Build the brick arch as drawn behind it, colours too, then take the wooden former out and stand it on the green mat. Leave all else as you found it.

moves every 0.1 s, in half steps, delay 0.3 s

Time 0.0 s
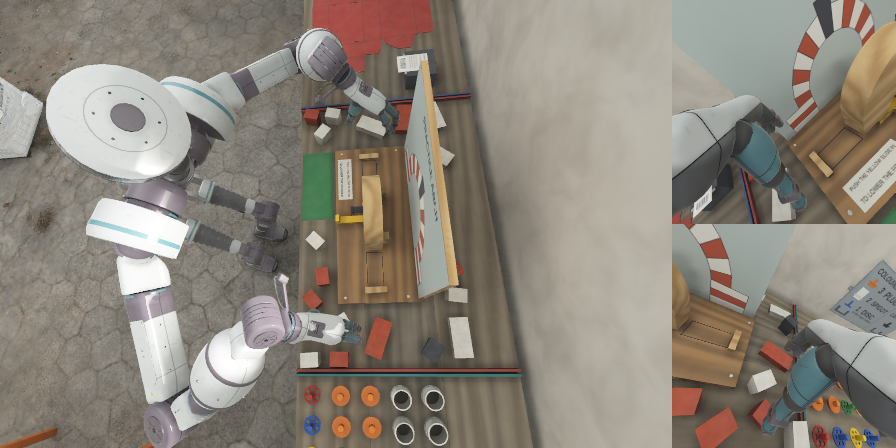C572 R470717246500600500597500474119t521486652i530630654m506630655e366716188 L502713400500600500403500525119t521514652i530370654m506370654e439724492

hold
R500498500 L500496500
R500490500e496484498 L500490500e498488502
R500480500e494470497 L500480500e496476502
R500468500e492458497 L498470502e494466505
R498462500e494454499 L498464500e496462502
R498454500e494448499 L500456500e498454502
R500448500e496446498 L502448500e502450500
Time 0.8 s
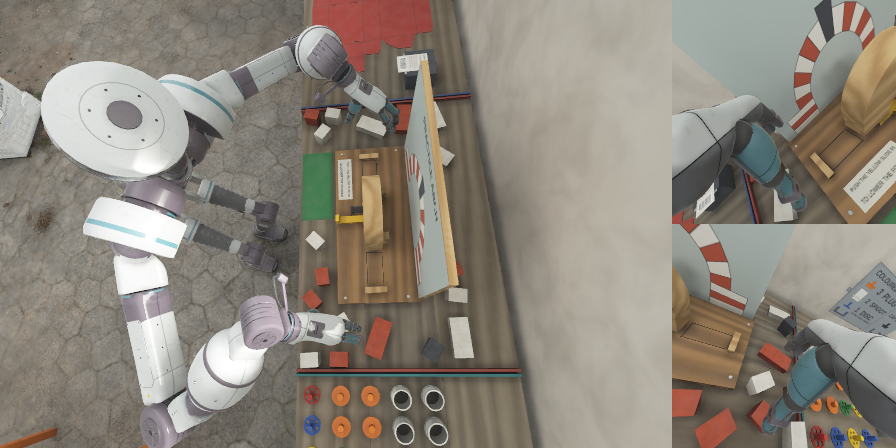C572 R471714246500600500597500474119t521486652i530630654m506630655e366713188 L502710400500600500403500525119t521514652i530370654m506370654e439722492

R500444500500500498500e500446500 L500442500500500498500e504450498
R500450500e498452500 L500450498e500456498
R500454500e496452500 L498454498e498458498
R500456500e496450500 L500456500e496456500
R500454500e498450500 L500454500e498454500
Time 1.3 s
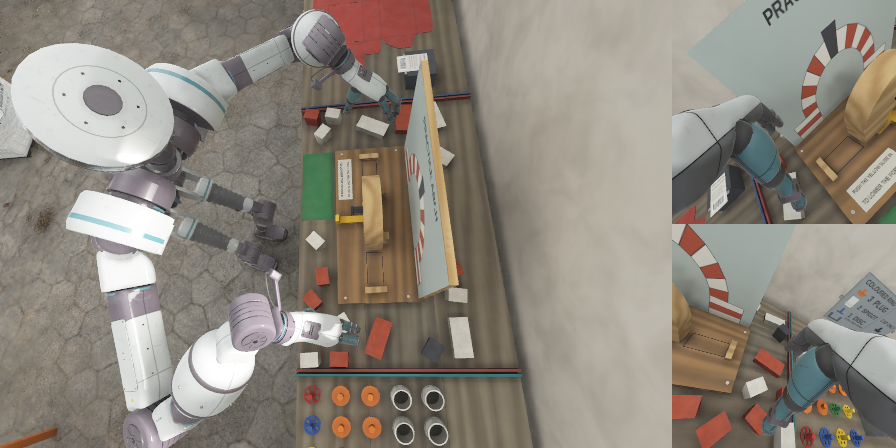C572 R470701246501600499597499474119t521486652i530630654m506630655e365700188 L502697400501600500403501525119t521514652i530370654m506370654e439710492

R500456500e498454500 L500458500e496456500
R500454500e498454502 L500454500e498456500
R500456500e496452502 L500456502e496456500
R500454500e496450500 L500454500e496454500
R500454500e494450501 L500454500e496454500
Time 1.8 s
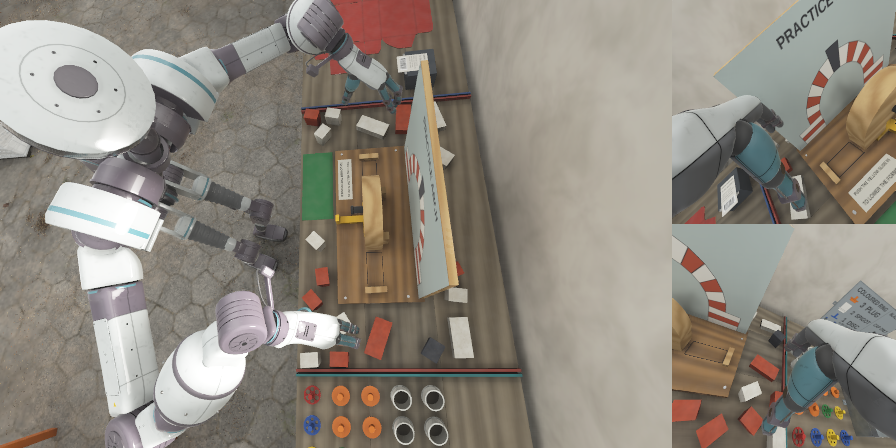C572 R470689246501600499597499474119t521486652i530630654m506630655e364688188 L502685400501600500403501525119t521514652i530370654m506370654e439699492

R500452500e496450502 L500450500e496452500
R500452500e494448503 L500450500e494450501
R500448500e494444503 L500448500e494448501
R500448500500500498500e492442503 L500450500500500498500e492448501
R500452500e490444503 L500452500e490450503
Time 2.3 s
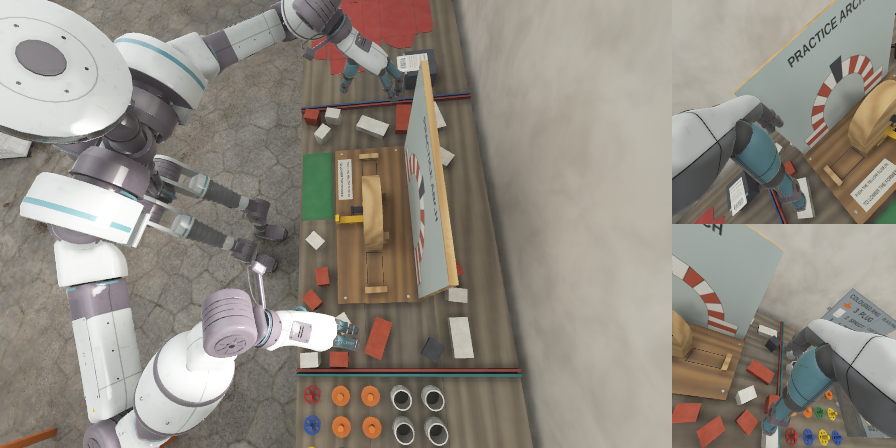C572 R470678246501600499597499474119t521486652i530630654m506630655e363676188 L502673400501600500403501525119t521514652i530370654m506370654e439687492

R498454500e490446503 L500454500e488450503
R498450500e490444505 L500450500e490448501
R500452500e490442505 L498450500e488448501
R500452500e488442505 L498452500e486448501
R500452500e489442507 L498454500e486448499
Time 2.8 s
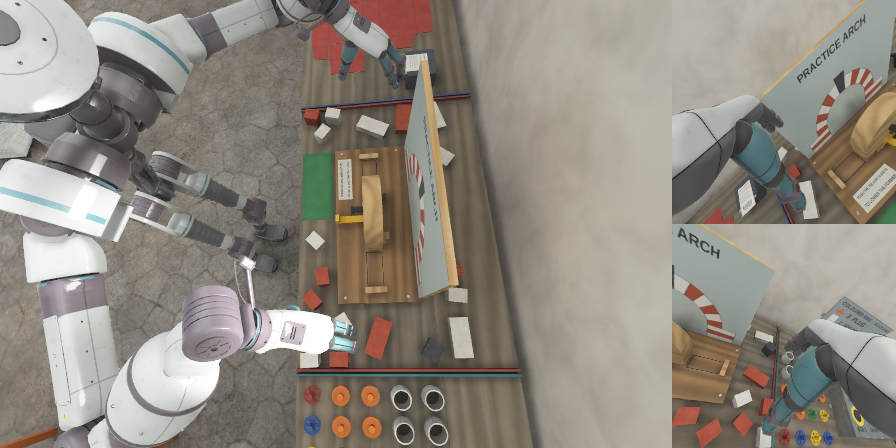C572 R470665246502600499597498474119t521486652i530630654m506630655e361661189 L502661400502600500403502525119t521514652i530370654m506370654e437674492

R500452500e487440507 L500452500e484448499
R500456500e485442507 L500456500e482450500
R498462502e485444509 L500460500e482452498
R500468500e483448512 L500468500e480456498
R502478500e481454514 L502476500e476462498
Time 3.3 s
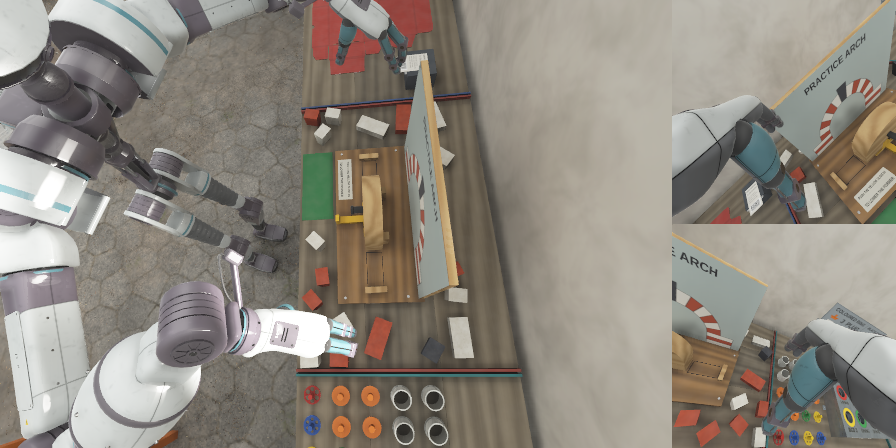C572 R470652246502600499597498474119t521486652i530630654m506630655e359647191 L502648400501600500403501525119t521514652i530370654m506370654e434660491

R502490500500500502500e487468511 L502490500500500502500e482476498
R502502500e495484507 L502500500e490490497
R502512500 L502512498500500504500
R502500500500500500500
hold
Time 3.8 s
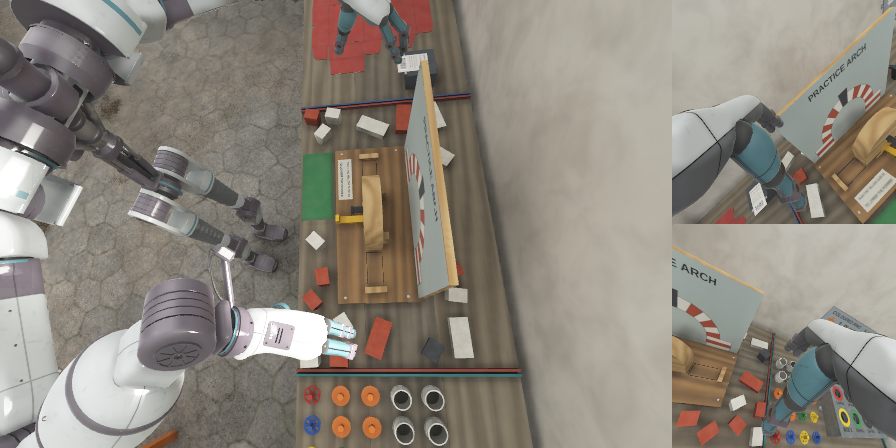C572 R470647246500600499597500474119t521486652i530630654m506630655e354634194 L502643400500600500403500525119t521514652i530370654m506370654e428650490

R498492500
hold
R498494500t500501501i500499501m500498500
R496490500t500505501i500495501m500495500
R488490499t500508501i500492501m500492500
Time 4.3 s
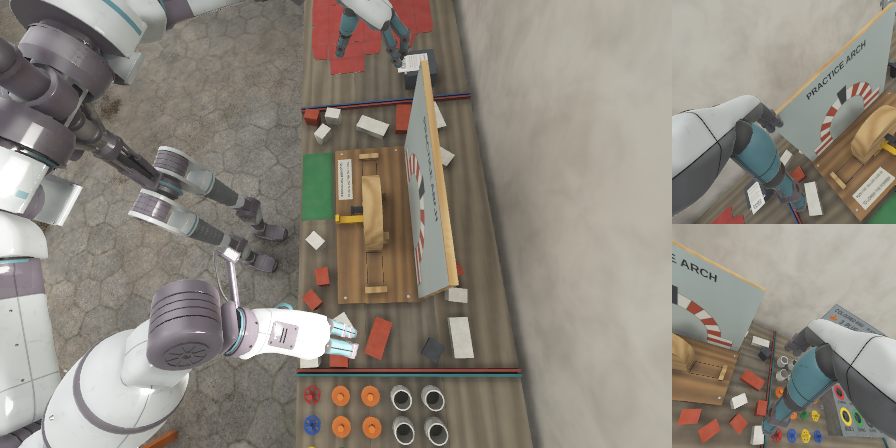C572 R471648246500600500597500474119t521486652i530630654m506630655e355634194 L502644400499600500403499525119t521514652i530370654m506370654e429650490

R472506498498500500500t500510501i500492500m500490500
R452528500496500500500t500511501i500495499m500489500
R434556500494500501500i500497498m500489500 L498496500
R424576499494502499500i500496499m500490500
R422588499494502501500t500502498i500493499m500495500
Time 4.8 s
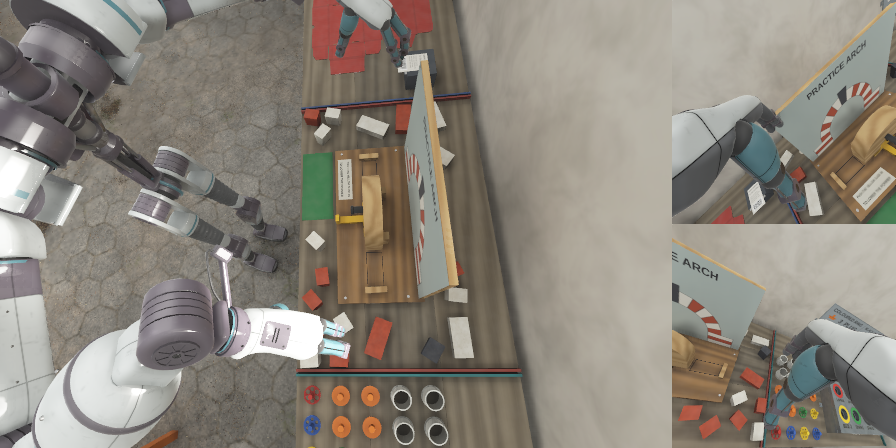C572 R467649246500600499597500474103t521495653i530617656m506620654e352634193 L502644400499600500403499525119t521514652i530370654m506370654e429650490

R422590499494500501500t500505499i500491500m500495500
R422590499494500501500t500508500i500496500m500496500
R422588499494500501500t500504500i500496500
R422588501494500501500t499500500i501500500m499500500
R422588499494500501500t500506500i500495500m500498500
